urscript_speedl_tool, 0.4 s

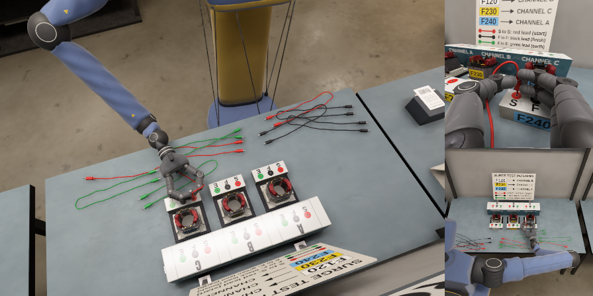R -150 920 293, 53 6 -85, -85 0 -53, 2, tips 0 -15 160, 15 7 161, -15 12 161. Base. Camera 992, -4 89 46, 100 5 0

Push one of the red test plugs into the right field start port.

speedl(in_tool([-0.010, 0.001, 0.001, 0.00, 0.00, 0.00]), a=5)
rq_move(255)
set_thumb([0.000, 0.000, 0.000])
set_index([0.000, 0.000, 0.000])
set_middle([0.000, 0.000, 0.000])
set_base([0.000, 0.000, 0.000])
